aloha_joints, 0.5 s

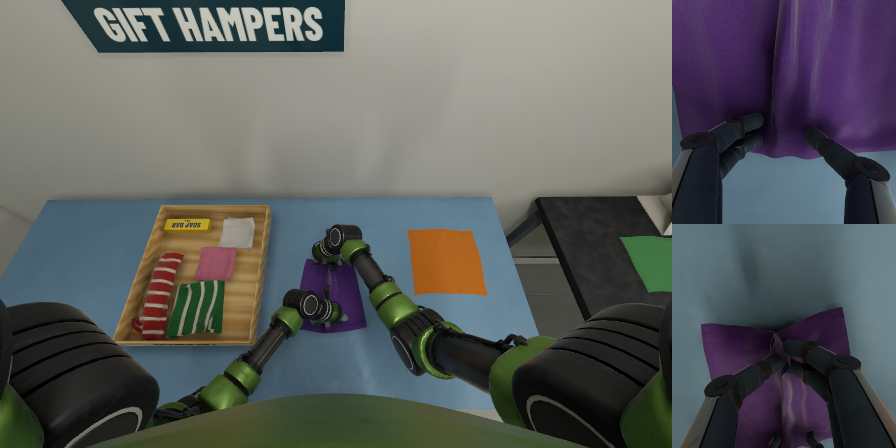R joints -27 10 67 33 -63 107, 468 22 41, 0 -10 -100, -4 -99 10, 0, tips 0 -6 142, 12 8 145, -12 7 145. L joints -33 -18 91 39 -58 104, 282 25 17, 0 2 -100, -3 -100 -2, 44, tips 0 31 145, 12 -30 147, -12 -30 147. Torso joints 801. Base. Head 0 60. Camera 98 1 990, 50 0 -87, 0 -100 0
[-0.568, -0.308, 1.594, 0.689, -1.011, 1.814, 0.35, 0.000, 0.031, 0.145, 0.012, -0.030, 0.147, -0.012, -0.030, 0.147, -0.467, 0.179, 1.176, 0.584, -1.105, 1.870, 0.00, 0.000, -0.006, 0.142, 0.012, 0.008, 0.145, -0.012, 0.007, 0.145, 0.801, 0.000, 0.000, 0.000, -0.001, 1.052]

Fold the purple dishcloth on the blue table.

[-0.570, -0.307, 1.587, 0.688, -1.008, 1.815, 0.18, 0.000, 0.020, 0.143, 0.012, -0.020, 0.145, -0.012, -0.021, 0.145, -0.467, 0.178, 1.178, 0.584, -1.106, 1.871, 0.00, 0.000, -0.001, 0.140, 0.012, 0.003, 0.143, -0.012, 0.002, 0.143, 0.801, 0.000, 0.000, 0.000, -0.002, 1.051]
